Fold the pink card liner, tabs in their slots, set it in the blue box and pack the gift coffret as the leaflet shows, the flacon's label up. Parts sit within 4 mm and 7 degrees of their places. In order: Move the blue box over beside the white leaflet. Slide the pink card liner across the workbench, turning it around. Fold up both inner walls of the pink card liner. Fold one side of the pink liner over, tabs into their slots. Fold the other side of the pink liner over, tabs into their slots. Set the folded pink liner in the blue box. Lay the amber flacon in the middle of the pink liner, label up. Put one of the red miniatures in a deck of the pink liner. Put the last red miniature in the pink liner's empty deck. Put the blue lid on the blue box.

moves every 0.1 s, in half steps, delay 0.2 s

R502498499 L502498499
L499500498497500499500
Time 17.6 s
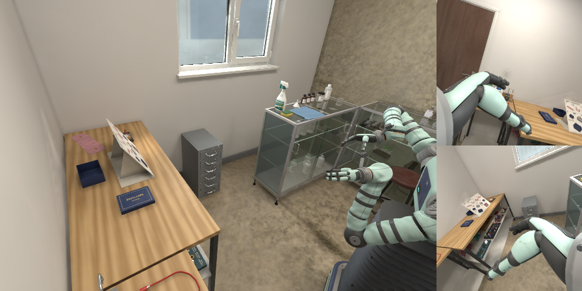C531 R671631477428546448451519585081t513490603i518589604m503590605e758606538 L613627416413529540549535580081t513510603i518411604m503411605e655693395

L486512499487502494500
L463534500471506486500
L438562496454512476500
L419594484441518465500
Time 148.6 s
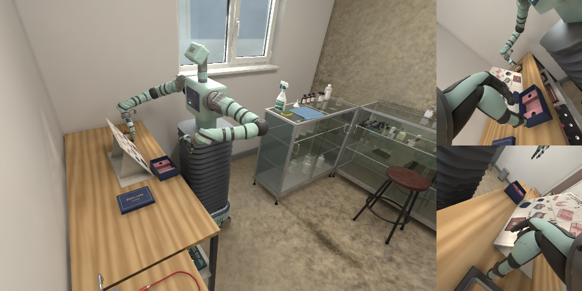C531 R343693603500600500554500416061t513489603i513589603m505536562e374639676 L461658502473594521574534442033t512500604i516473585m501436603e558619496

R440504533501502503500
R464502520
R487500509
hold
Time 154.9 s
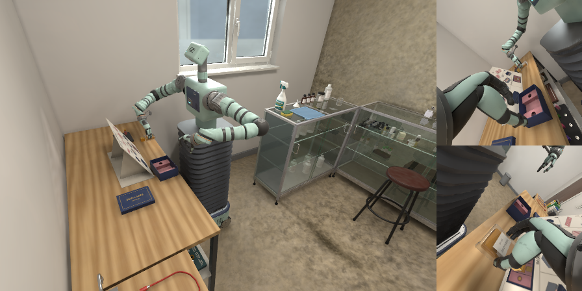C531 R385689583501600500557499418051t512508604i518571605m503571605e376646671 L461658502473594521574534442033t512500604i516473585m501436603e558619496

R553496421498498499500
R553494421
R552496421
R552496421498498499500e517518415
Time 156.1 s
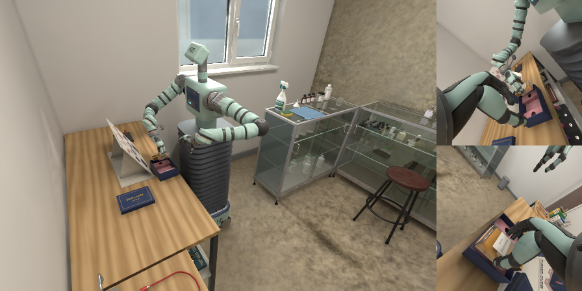C531 R420689529503600500560498420051t513508605i518571605m503571605e386651614 L461658502473594521574534442033t512500604i516473585m501436603e558619496

R513496482
R504496497498500499500
hold
hold
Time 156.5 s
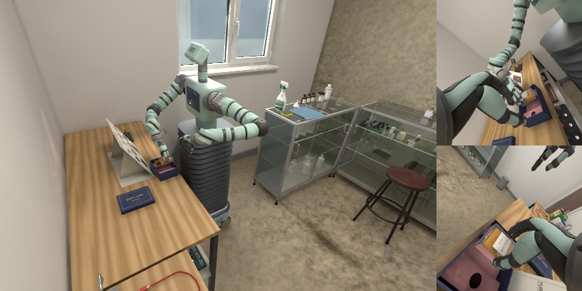C531 R425689521502600500560498420051t513508605i518571605m503571605e390650609 L461658502473594521574534442033t512500604i516473585m501436603e558619496

hold
hold
R500502504495500497500
R497508505489502495500
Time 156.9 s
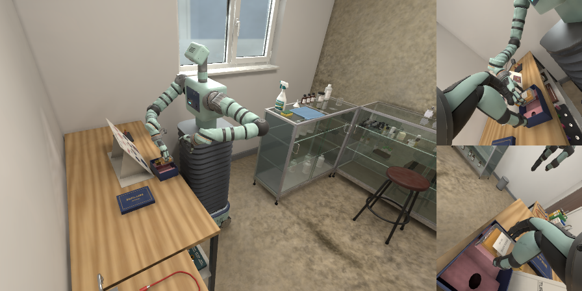C531 R425689521503600499560498420051t513508605i518571605m503571605e390650609 L461658502473594521574534442033t512500604i516473585m501436603e558619496

R497512505487502494500
R497514505488502492500
R497520505488500492500
R497526505490500493500
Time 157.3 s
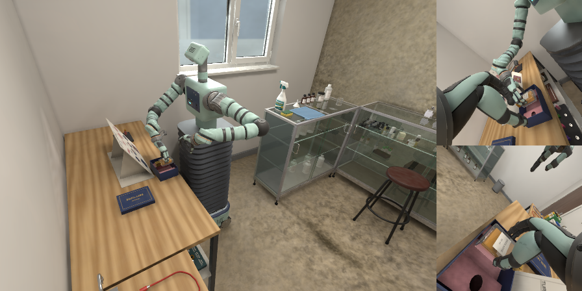C531 R425693521508599491558488420051t513508605i518571605m503571605e391655613 L461658502473594521574534442033t512500604i516473585m501436603e558619496

R500524504
R501518503498500499500
R501512503
R500506504
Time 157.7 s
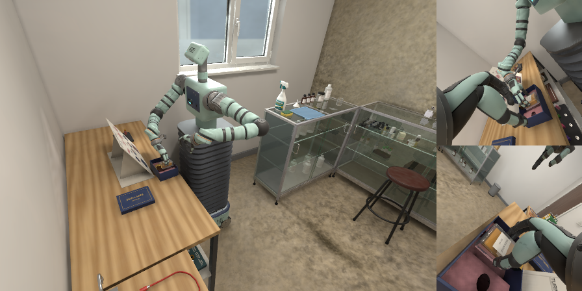C531 R425698521511598486558482420051t513508605i518571605m503571605e393659616 L461658502473594521574534442033t512500604i516473585m501436603e558619496

R498500508
R496498509
R497498505506500505500e503498493
R502500501511500510500e504490478
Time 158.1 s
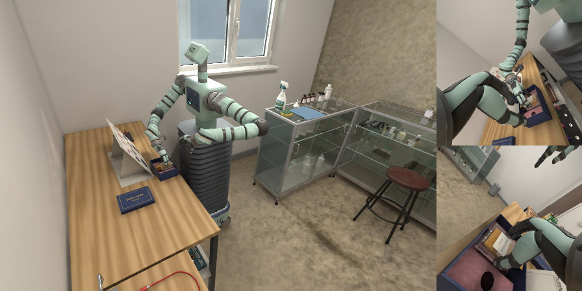C531 R424700522511598486558482420051t513508605i518571605m503571605e393660617 L461658502473594521574534442033t512500604i516473585m501436603e558619496

R506504496514500509500
R506506496514500509500
R504508497510500507500
R503508499506500505500
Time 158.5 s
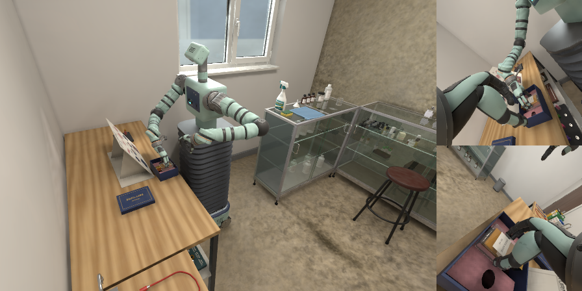C531 R424702521504600496559494419051t513508605i518571605m503571605e394658612 L461658502473594521574534442033t512500604i516473585m501436603e558619496

R501508503
R501504503
hold
hold
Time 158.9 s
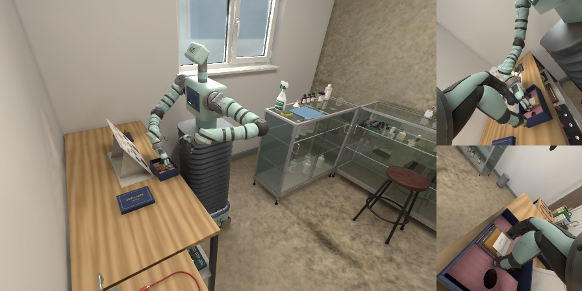C531 R425704521502600499559498419051t513508605i518571605m503571605e395657610 L461658502473594521574534442033t512500604i516473585m501436603e558619496

R501496503
hold
R501498503t500513499i499493500m500495499
Rt500504500i500498500m500498500
R501496503t500499500i500501500m500501500
Ri500501500m500501500
Rt500498500i500502500m500502500
Rt500498500i500502500m500503500
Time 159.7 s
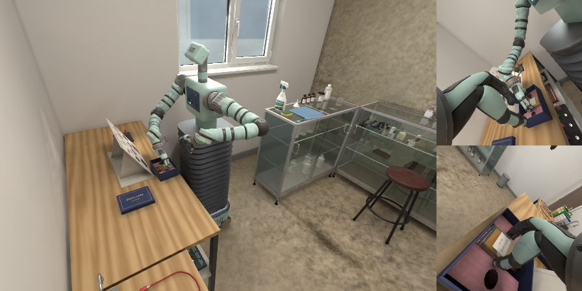C531 R425704521502600499559498419054t513506605i518572605m503572605e395657610 L461658502473594521574534442033t512500604i516473585m501436603e558619496

Rt500496500i500505500m500505500
hold
Rt500497500
hold
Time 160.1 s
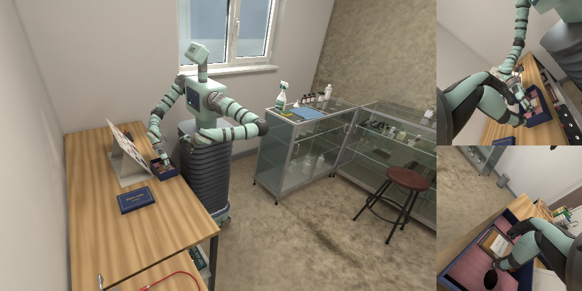C531 R425704521502600499559498419060t513503605i518576605m503576605e395657610 L461658502473594521574534442033t512500604i516473585m501436603e558619496

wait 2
R501492503
R501470503
R501448503
R501444503
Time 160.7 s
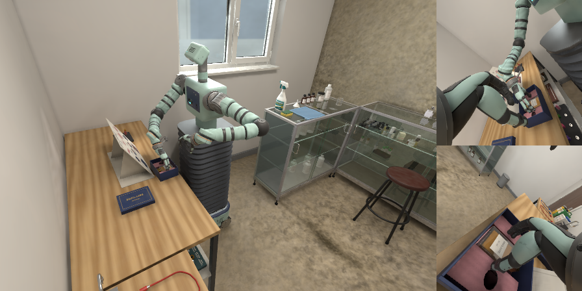C531 R425703521502600499559498419064t513501605i518577605m503578605e394656610 L461658502473594521574534442033t512500604i516473585m501436603e558619496

R501450503
R501468503
hold
hold
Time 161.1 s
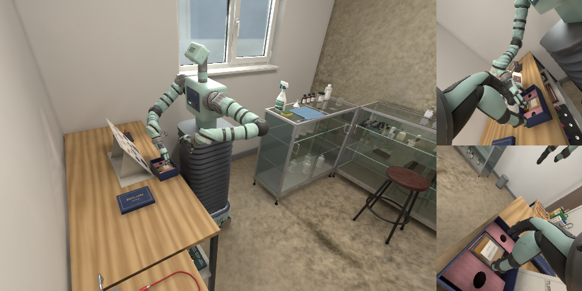C531 R425692521502600499559498419064t513501605i518577605m503578605e391652610 L461658502473594521574534442033t512500604i516473585m501436603e558619496

hold
B500504500
B499514500
B497527500
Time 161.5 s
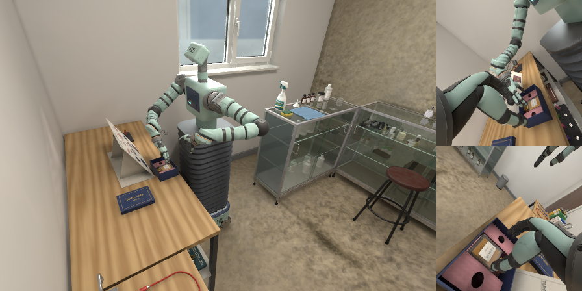C531 R425692521502600499559498419064t513501605i518577605m503578605e391652609 L461657502473594521574534442033t512500604i516473585m501436603e558619496

R507498495 B495540499
B495549499
B494554500
B494554500
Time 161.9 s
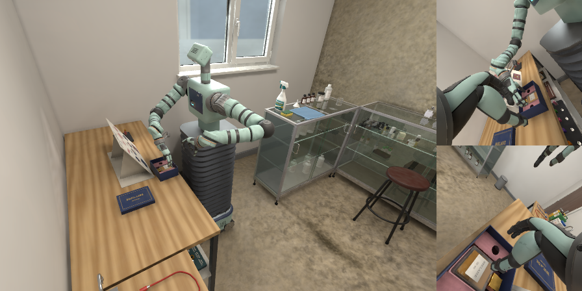C531 R435692508502600499559498419064t513501605i518577605m503578605e402652596 L471657490473594521574534442033t512500604i516473585m501436603e568619483

B495549499
B496541499
B497529500
B498515500
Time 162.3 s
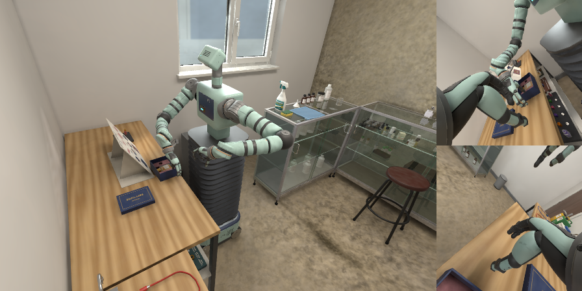C531 R449692490502600499559498419064t513501605i518577605m503578605e415652580 L486658471473594521574535442033t512500604i516473585m501436603e581618465

hold
hold
hold
hold
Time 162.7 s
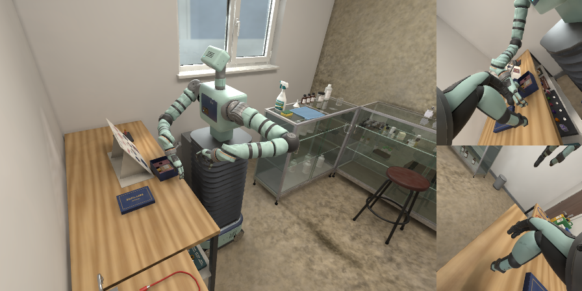C531 R451692488502600499559498419064t513501605i518577605m503578605e417652577 L487657469473594521574534442033t512500604i516473585m501436603e584618462

hold
hold
hold
hold
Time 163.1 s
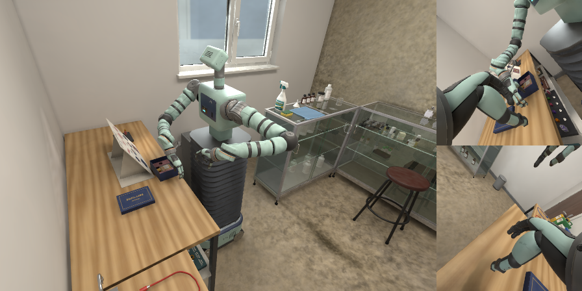C531 R451692487502600499559498419064t513501605i518577605m503578605e418652576 L487658468473594521574534442033t512500604i516473585m501436603e584619463

R496496509500502500500t500499500i500499500m500499500
R483492523500508500500t500504500i500494500m500494500
R468490540500518500500t500510500i500488500m500488500
R448486562500528500500i500488500m500488500
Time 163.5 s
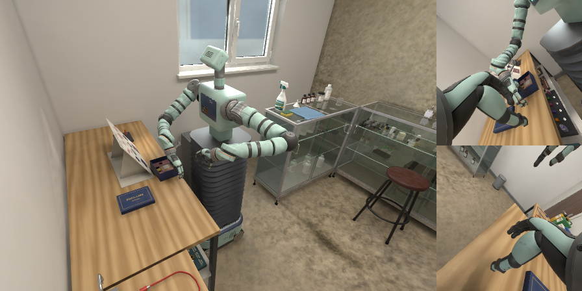C531 R449691490502600499556498417062t513501605i518576605m503576605e416652579 L487658469473594521574534442033t512500604i516473585m501436603e584619463

R433482579500536500500t500510500i500495500m500495500
R426480586500540500500t500508500i500495500m500495500
R421480591501542498500t500502500m500498500e470504601
R420480593501542498500i500498500e479500601
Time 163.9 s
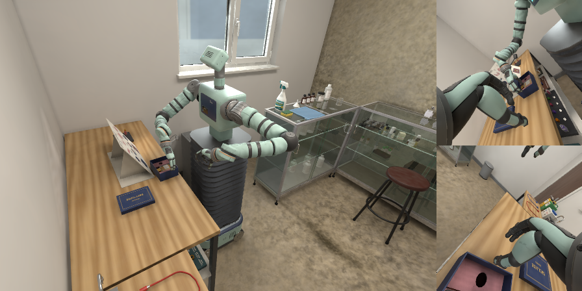C531 R436688505501600498533498406040t513513605i518566605m503566605e407654598 L487658469473594521574534442033t512500604i516473585m501436603e584619463

R421482591502542501500t500501500i500499500m500499500e483492601
R422482589502542501500t500508498i500496499m500497499e487484596
R421480591503544499500t500503500i500499500m500499500e492480596
R420480593503544499500t500501500e497476594
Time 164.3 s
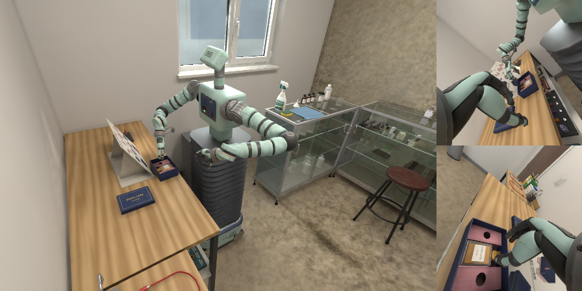C531 R418684525501600498501498400035t513515605i518562605m503563605e403652621 L487658469473594521574534442033t512500604i516473585m501436603e584619463

R421482591502542501500e503472590
R421484591502542501500i500501500e508468586
R420486593500542500500e513466584
R419490592500544500500e518466579
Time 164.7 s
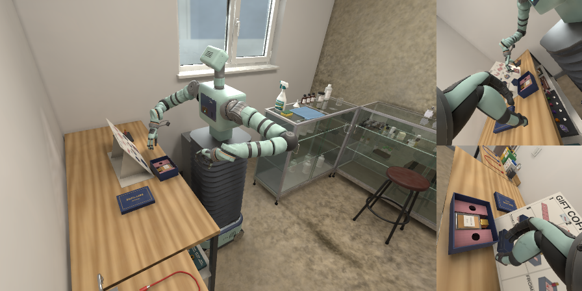C531 R400681545501600498468499405034t513516605i518562605m503563605e404646641 L487658469473594521574534442033t512500604i516473585m501436603e584619463

R419494590502544501500e520466569
R421500591502542501500e524468562
R421506591502542501500
R421510591502544501500
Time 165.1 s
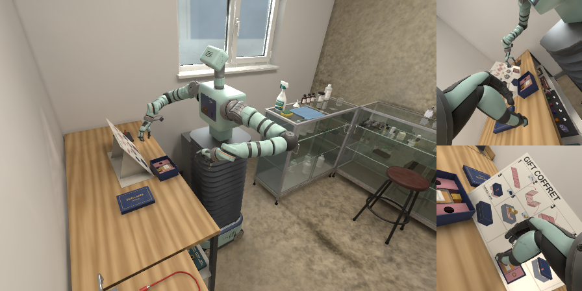C531 R382680565501600498439499421034t513516605i518563605m503563605e409639658 L487658469473594521574534442033t512500604i516473585m501436603e584619463

R421512591502544501500
R422516589502542501500
R422518589502542501500
R422520589500542500500
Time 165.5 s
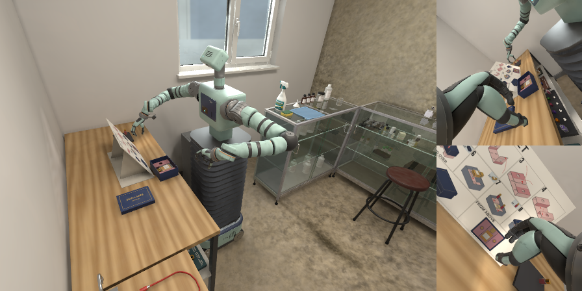C531 R364683585501600499417500445034t513516605i518563605m503563605e413633667 L487658469473594521574534442033t512500604i516473585m501436603e584619463

R422520589502542501500
R422520589502544501500
R420520588502544501500
R421522586502542501500
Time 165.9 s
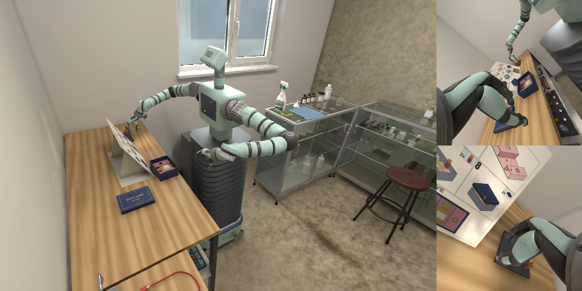C531 R347688605501600498403500475034t513516605i518563605m503563605e415632669 L487658469473594521574534442033t512500604i516473585m501436603e584619463

R424520586502542501500
R427518583502540501500
R435518575502536501500
R450514558502530501500
